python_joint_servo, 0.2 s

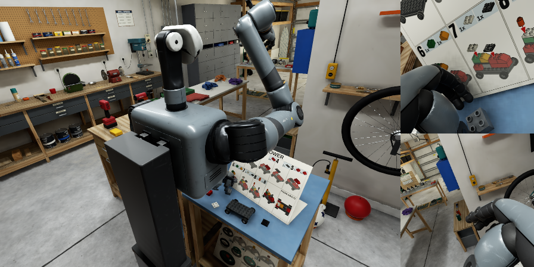R joints 78 17 -12 113 32 -113 101, 538 13 1608, 33 75 -57, 91 -41 -1, 96, tips 17 -13 122, 29 106 123, 6 107 125, -18 107 121. L joints 1 23 -60 97 -25 -71 84, 414 64 860, -1 1 -100, -97 -25 1, 45, tips 17 -16 124, 26 -78 125, 6 -78 125, -13 -40 67. Torso joints 853. Base. Camera -337 -456 1687, 65 61 -46, 66 -75 -7
right.servo_j([1.357, 0.289, -0.206, 1.981, 0.563, -1.979, 1.764])
right.gripper.move(0.096)
right.move_thumb(0.017, -0.013, 0.122)
right.move_index(0.029, 0.106, 0.123)
right.move_middle(0.006, 0.107, 0.125)
right.move_ring(-0.018, 0.107, 0.121)
left.servo_j([0.025, 0.404, -1.046, 1.693, -0.428, -1.239, 1.467])
left.gripper.move(0.045)
left.move_thumb(0.017, -0.016, 0.124)
left.move_index(0.026, -0.078, 0.125)
left.move_middle(0.006, -0.078, 0.125)
left.move_ring(-0.013, -0.040, 0.067)
torso.move(0.853)
base.move(0.000, 0.000, 0.000)

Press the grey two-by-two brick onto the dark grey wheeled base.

right.move_index(0.029, 0.106, 0.124)
left.servo_j([0.030, 0.390, -1.051, 1.634, -0.442, -1.199, 1.493])
